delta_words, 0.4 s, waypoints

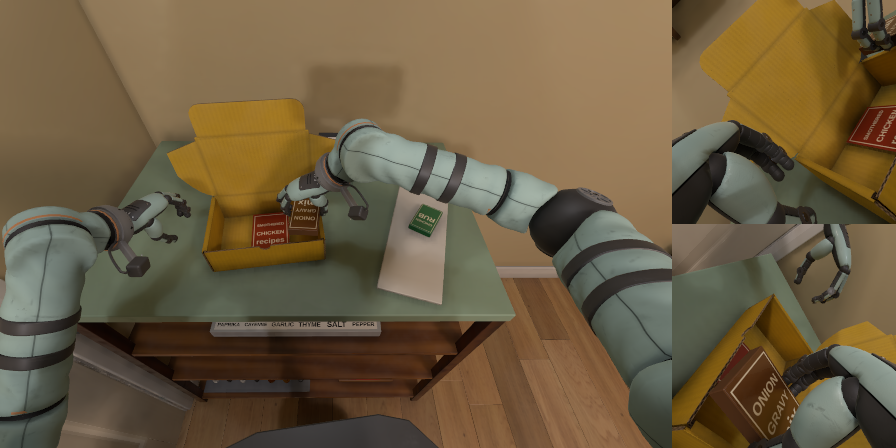R -55 427 400, -1 97 25, -100 -3 7, 52, tips 12 7 105, 18 71 105, 4 71 105. L -287 418 354, 8 94 33, -21 34 -91, 36, tips 12 -15 104, 18 -64 105, 3 -63 105. Base. Camera 542, 1 76 65, 100 -1 0

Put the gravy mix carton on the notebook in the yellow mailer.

R left 82 down 17 away 24 ccw 11 close 15t501510500i500494500m500497499 L left 1 open 1t499500500i500500500m500500500 B500500500
